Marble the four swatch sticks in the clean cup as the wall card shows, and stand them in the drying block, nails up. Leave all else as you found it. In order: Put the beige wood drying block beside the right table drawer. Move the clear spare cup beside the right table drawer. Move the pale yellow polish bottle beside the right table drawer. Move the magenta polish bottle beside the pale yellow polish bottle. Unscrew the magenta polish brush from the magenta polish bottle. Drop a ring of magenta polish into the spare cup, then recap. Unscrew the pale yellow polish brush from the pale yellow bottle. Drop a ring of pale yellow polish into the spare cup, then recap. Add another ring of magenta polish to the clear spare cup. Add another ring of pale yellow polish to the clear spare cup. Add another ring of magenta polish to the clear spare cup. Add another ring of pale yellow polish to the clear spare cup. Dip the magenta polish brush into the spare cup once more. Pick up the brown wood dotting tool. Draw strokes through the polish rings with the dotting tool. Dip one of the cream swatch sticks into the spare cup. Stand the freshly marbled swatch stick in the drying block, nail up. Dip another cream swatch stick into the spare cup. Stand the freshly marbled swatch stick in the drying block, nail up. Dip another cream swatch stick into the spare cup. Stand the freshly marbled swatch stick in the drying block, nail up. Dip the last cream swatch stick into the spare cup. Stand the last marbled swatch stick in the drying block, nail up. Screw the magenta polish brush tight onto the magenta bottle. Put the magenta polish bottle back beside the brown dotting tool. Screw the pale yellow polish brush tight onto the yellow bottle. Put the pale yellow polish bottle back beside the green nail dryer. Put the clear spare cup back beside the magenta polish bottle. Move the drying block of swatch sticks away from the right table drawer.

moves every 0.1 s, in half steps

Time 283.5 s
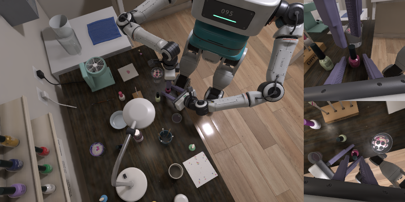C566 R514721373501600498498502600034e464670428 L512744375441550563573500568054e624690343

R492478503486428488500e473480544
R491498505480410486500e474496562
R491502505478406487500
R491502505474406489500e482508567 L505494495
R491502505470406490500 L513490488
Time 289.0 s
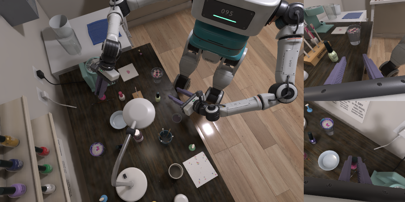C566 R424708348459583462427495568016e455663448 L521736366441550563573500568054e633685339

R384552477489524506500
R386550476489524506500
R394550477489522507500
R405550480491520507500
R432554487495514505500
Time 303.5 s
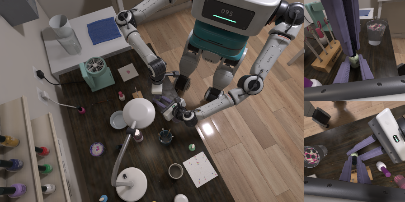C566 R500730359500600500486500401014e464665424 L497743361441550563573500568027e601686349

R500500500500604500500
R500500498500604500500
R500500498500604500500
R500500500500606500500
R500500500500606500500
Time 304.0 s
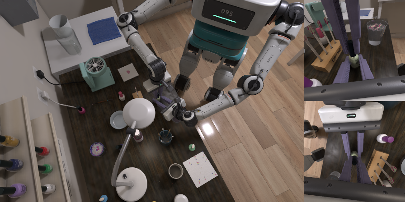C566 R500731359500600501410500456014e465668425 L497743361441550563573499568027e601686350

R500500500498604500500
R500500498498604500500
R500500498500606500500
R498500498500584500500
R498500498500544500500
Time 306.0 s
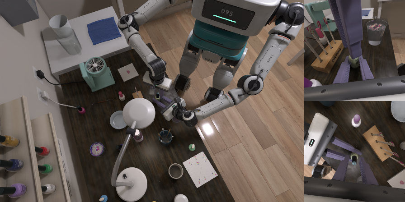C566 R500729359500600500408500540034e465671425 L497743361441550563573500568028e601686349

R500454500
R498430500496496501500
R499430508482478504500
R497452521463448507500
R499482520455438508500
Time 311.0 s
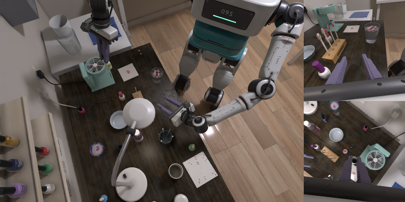C566 R440675378484596477420501561014e452645460 L506735352441550563573500568050e611683343

R376500542501524504500
R374500541501524504500
R374498541501524504500
R374500541501526504500
R376512540501526504500
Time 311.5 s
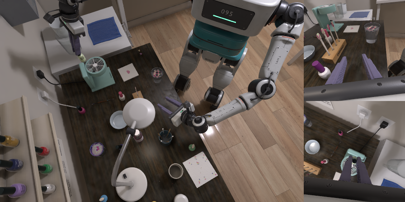C566 R406675390478596482437500577014e452644461 L506735352441550563573500568050e611683343

R382528539501528504500
R393554534499530504500
R409578528499530506500
R430602521499528506500
R451616512499528506500
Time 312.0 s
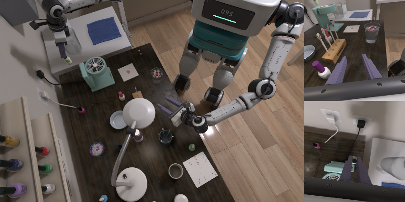C566 R378695399471595489462499592014e452647456 L506735352441550563573500568050e611683343

R465620509497526506500
R472612506497522504500
R480598505498516502500
R490582501498510502500
R498566500
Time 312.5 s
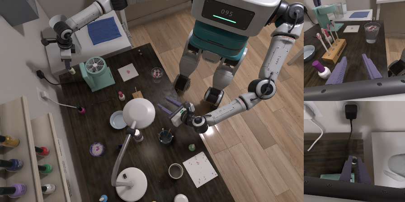C566 R373720401467594492477500597014e453657454 L506735352441550563573500568050e611683343

R500550500
R500536498
R500524498
R502510500
R502502500500500500520
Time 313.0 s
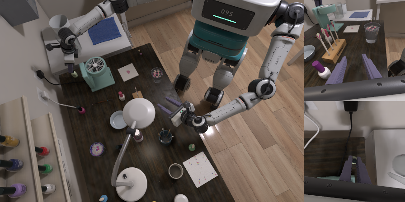C566 R373729401467594492477500597014e454660453 L506735352441550563573500568050e611683343

hold
hold
hold
hold
hold
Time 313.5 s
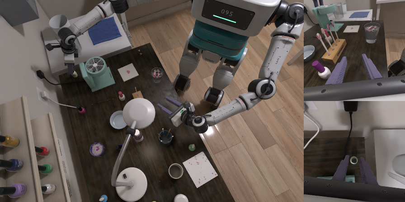C566 R373729401467594492477500597034e454660453 L506735352441550563573500568050e611683343

R504486501
R510470503
R519448506500496500500
R527430505502490498540
R533414502501468490540
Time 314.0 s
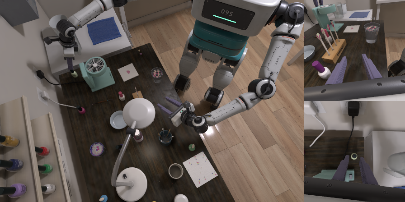C566 R378717402468594491471500596034e453657460 L506735352441550563573500568050e611683343

R540408497502442482540
R552408495503424477540
R566412493501416476530
R590432494495418478500
R614456495488426485500
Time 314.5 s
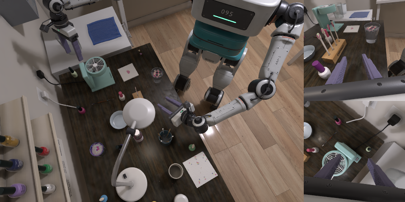C566 R396695400499597477416511553086e452649461 L506735352441550563573500568050e611683343

R627480498485436490500
R633494499483444490500
R635500497482448488500
R635500497480448488500
R635500497481448490500
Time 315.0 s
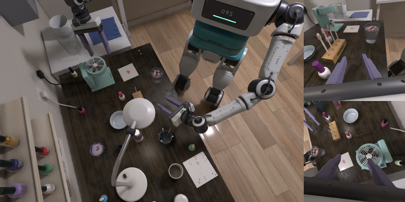C566 R432692400521592466403522502086e455649483 L506735352441550563573500568050e611683343

R635500499481448490500
R637500498481448490500
R635502499480448488500
R633514499478446489500
R625532498472442489500
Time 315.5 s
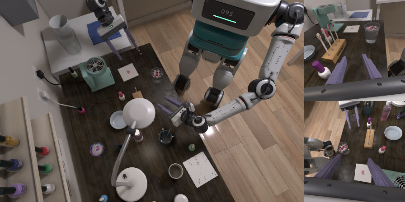C566 R464693400542584465414525455086e459646494 L506735352441550563573500568050e611683343

R605564499464442490500
R581590500459444491500
R557600501459450491500
R540596499463456493500
R533580494473470495500
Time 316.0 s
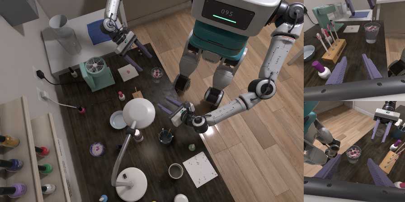C566 R485717399567566466451504413086e459648493 L506735352441550563573500568050e611683343

R533560490484484498500
R529538490
R521520491498498500500
R509508495
hold
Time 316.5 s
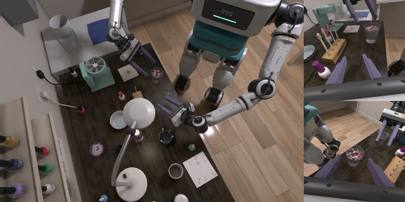C566 R491724397569564466455500411086e457653489 L506735352441550563573500568050e611683343

hold
hold
R509510495
R521520489
R530528486e494510483
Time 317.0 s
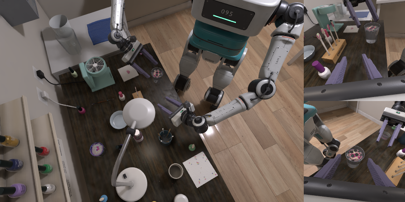C566 R494727396569564466455500411086e457654488 L506735352441550563573500568050e611683343

R532530484e493508481
R534530481
R534532483
R526526486
R517518492
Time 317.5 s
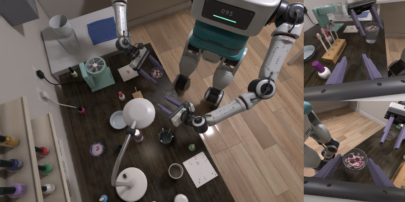C566 R502735392569564466455500411086e456657482 L506735352441550563573500568050e610682343

R509510495
R504504498500500502497
R500500500500500502496
hold
R500498500500500500497
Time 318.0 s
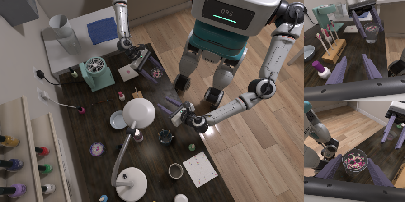C566 R503736391568565466455500411082e456658481 L506735352441550563573500568050e610682343

hold
R500500500500500500497
hold
R500500500500500500497
hold
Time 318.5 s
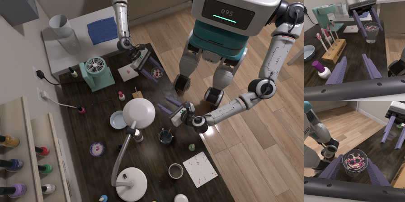C566 R503736391568565466455500411073e456658481 L506735352441550563573500568050e610682343

R500500500500500500497
hold
R500500500500500500497
hold
R500500500500500500497
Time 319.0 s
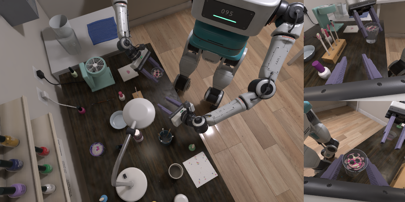C566 R503736391568565466455500411067e456658481 L506735352441550563573500568050e610682343

hold
hold
R500498500
R500490500500500500497
R500478500500500500496
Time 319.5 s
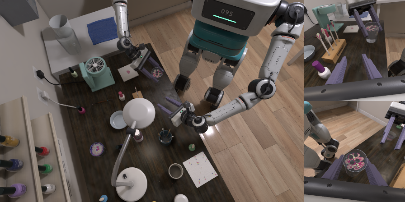C566 R503734391568565466455500411063e456658482 L506735352441550563573500568050e610682343

R500462500500500500509
R498448496500502498509
R494440487500506498500
R489438477500512500500
R483432464500518500500
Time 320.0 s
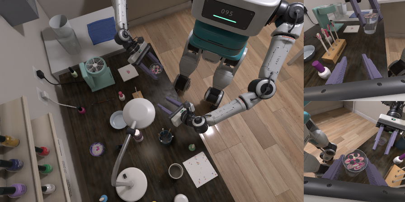C566 R501720388566565462449500414063e456654485 L506735352441550563573500568050e610682343

R476428453500524500500
R473424447498526500500
R471422445498528500500
R471422445500528498500
R473424445500528498500
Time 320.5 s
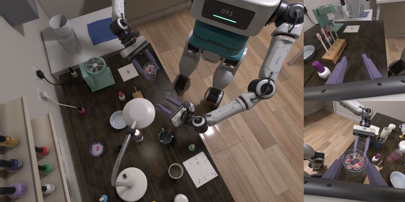C566 R494701375555565448431500427063e456651485 L506735352441550563573500568050e610682343

R469428446500532500500
R463436446498540500500
R457452449498546500500
R456468455500550500500
R454478460500552500500
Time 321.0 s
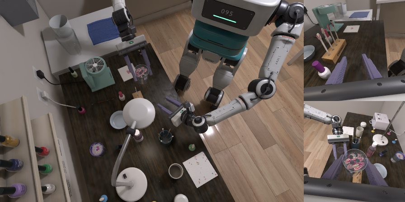C566 R483686360528565429407500463063e455650482 L506735352441550563573500568050e610682343

R451486464500554500500
R449494468500556498500
R450500470498556498500
R444504469498554500500e492502457
R437510468500552500500
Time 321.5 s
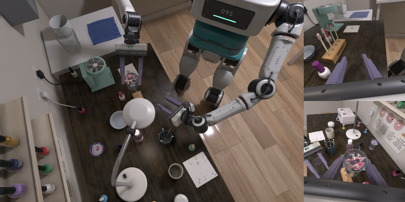C566 R469685351490565424401500512063e453651475 L506735352441550563573500568050e610682343

R429518467500550500500
R423530466500544500500
R421538466498532500500
R421544466498522500500
R423548468500516500500
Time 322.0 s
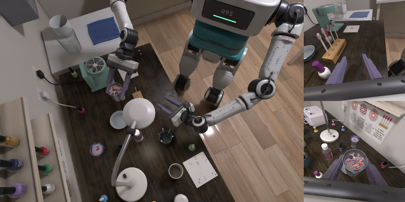C566 R450694342468564430409500542063e453656462 L506735352441550563573500568050e611682343

R423548468500514500500
R423548468500514500500
R423548468500514502500
R423550468500514502500e507514459
R423548468500514500500
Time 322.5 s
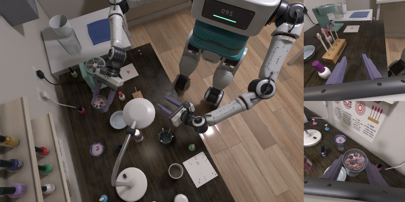C566 R427708332458565436416500555063e454661451 L506735352441550563573500568050e611682343

R423546468498514500500
R423548470500512500500
R425548469500512500500
R430544471500512500500
R440542475498512502500
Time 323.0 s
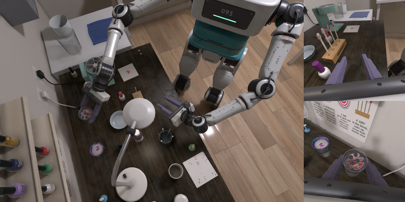C566 R408721323451565442423500564063e459666436 L506735352441550563573500568050e610682343

R453540482498508502500
R472544489500504500500
R485546496500502500500
R494540499
R498530500
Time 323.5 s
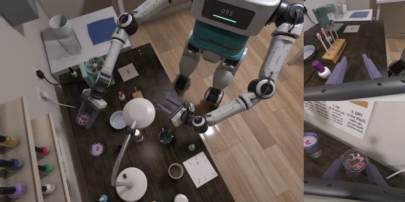C566 R402733321449564443425500566063e464671427 L506735352441550563573500568050e610682343

R502520500
R500516502
hold
R500502500500500500522
R500500500
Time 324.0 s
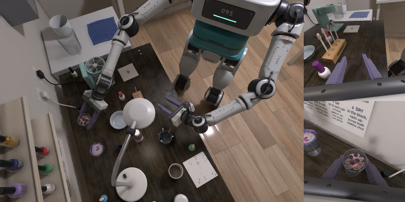C566 R402736321449564443425500566063e465673426 L506735352441550563573500568050e610682343

hold
hold
hold
hold
hold
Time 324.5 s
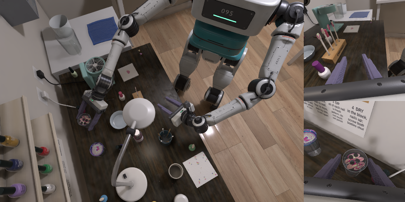C566 R402736321449564443425500566085e465673426 L506735352441550563573500568050e610682343

hold
hold
R507490509
R517478520
R528464533
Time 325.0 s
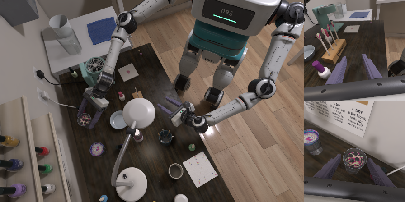C566 R405732324449564443425500567085e463672430 L506735352441550563573500568050e610682343

R537454540
R542444541506496499500
R543434537512492498482e476460546
R549416532520486499500e478442531
R554404531530478500500e484440514
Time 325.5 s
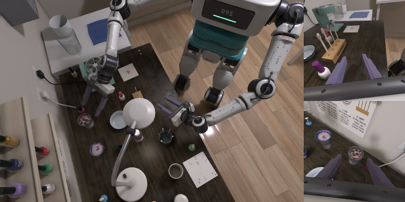C566 R417714334453570446421492560070e455663445 L506735352441550563573500568050e610682343

R565400532538472497500e490440503
R578410538544464494500
R597434548549454492500
R612462556555446489500
R621492561557440487500
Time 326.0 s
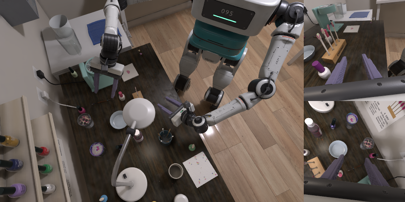C566 R438696345472589464405480524067e454649444 L506735352441550563573500568050e610682343

R621518563555438485500
R611550560546444484500
R599574552538452483500
R580588544530462484500
R563588534522470485500
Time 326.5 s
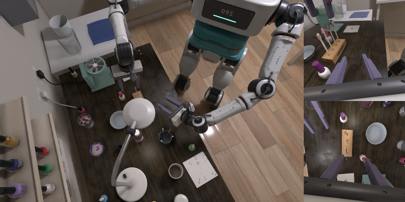C566 R467713361496600496405495469067e456652438 L506735352441550563573500568050e610682343

R541580521513480490500
R524566511507490495500
R511548505502496498500
R502530502
R500514500
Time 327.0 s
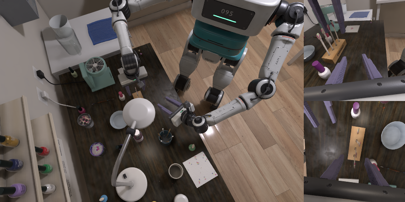C566 R471726364500600500408500462067e457658437 L506735352441550563573500568050e610682343

R500504500
hold
hold
R498514502 L508490503
R498530502502502500500 L517476508
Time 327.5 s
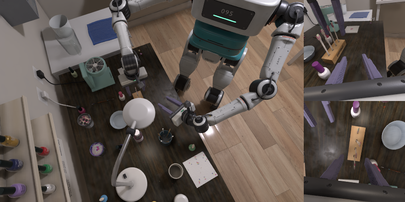C566 R471728364500600500408500462067e457658438 L507735352441550563573500568050e612682342

R500542502 L530456514e557482472
R502546502 L543440521e572474466
R500550502 L556424525
R500548500 L562414528
R500540500 L560414530
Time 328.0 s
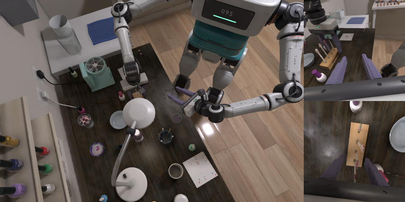C566 R471741364500600501407500463067e458663437 L519717357440551562572500569050e632675334

R500528500 L554422527
R500514500 L543436523
R500504500498500500495 L535450518
L524466513
L515478508
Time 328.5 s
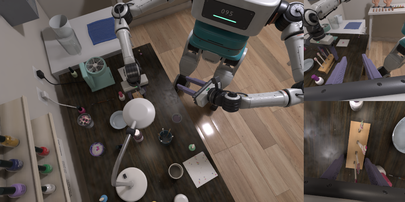C566 R471744364500600500407500463067e458665437 L530701363441550563573500569050e645668332

L507490505
hold
R500498500500500500495 L500500500
hold
R500490500500500500495
